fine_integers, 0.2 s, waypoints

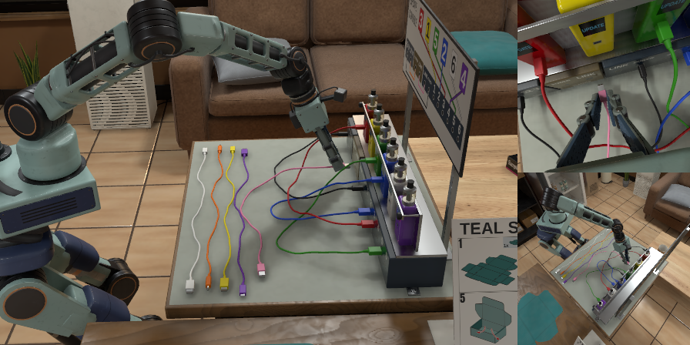R 651 -233 843, 36 -20 -91, -47 -88 1, 14. Base. Camera -139 -1312 1623, 40 75 -52, 87 -49 -3
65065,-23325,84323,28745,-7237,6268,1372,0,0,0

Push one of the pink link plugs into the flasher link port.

66797,-22296,83757,28710,-7231,6407,0,-1,-2,0
